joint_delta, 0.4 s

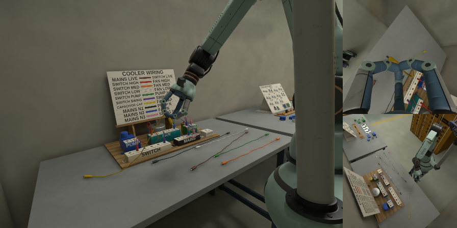R joints -17 3 129 54 40 -35, 339 247 1077, 7 59 -81, 98 12 17, 0, tips 0 -8 130, 8 1 134, -8 1 134. Torso joints 299. Base. Camera -175 567 1227, 82 -53 -22, -55 -83 -6

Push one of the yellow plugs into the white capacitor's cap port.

R675486597628510196505t500509494i478491481m522491481 B500500500
